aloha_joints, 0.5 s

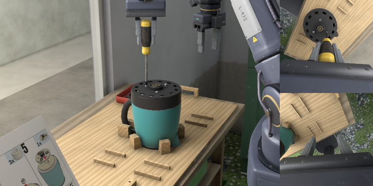R joints -41 24 -58 102 1 60 11, 427 -290 254, 0 1 -100, -42 -91 -1, 56. L joints -44 47 -25 59 -1 85 143, 521 -12 336, 0 1 -100, 89 46 0, 29. Torso joints 579. Base. Camera -36 1041 652, 45 -81 -38, -88 -48 -2
[-0.764, 0.821, -0.429, 1.034, -0.012, 1.489, 2.490, 0.26, -0.715, 0.411, -1.011, 1.773, 0.013, 1.054, 0.190, 0.51, 0.579, 0.000, 0.000, 0.000]

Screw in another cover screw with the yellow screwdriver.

[-0.693, 0.802, -0.284, 1.053, -0.111, 1.472, 1.858, 0.00, -0.715, 0.411, -1.011, 1.770, 0.013, 1.057, 0.190, 0.51, 0.579, 0.000, 0.000, 0.000]
